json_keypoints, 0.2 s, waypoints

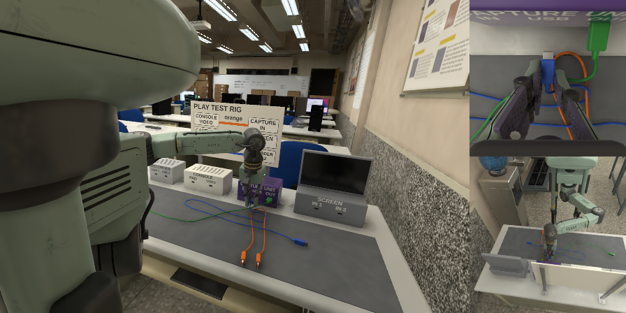R 754 -90 48, 18 0 -98, 0 -100 0, 15. Base. Camera 39 -276 435, 90 33 -28, 36 -93 5
{"arm": {"points": [732.2, -90.2, 166.4, 753.8, -72.6, 48.3, 753.7, -107.5, 48.3]}, "base": [0.0, 0.0, 0.000]}

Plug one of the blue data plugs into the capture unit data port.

{"arm": {"points": [741.4, -90.0, 162.4, 763.0, -75.8, 44.3, 762.9, -104.0, 44.3]}}
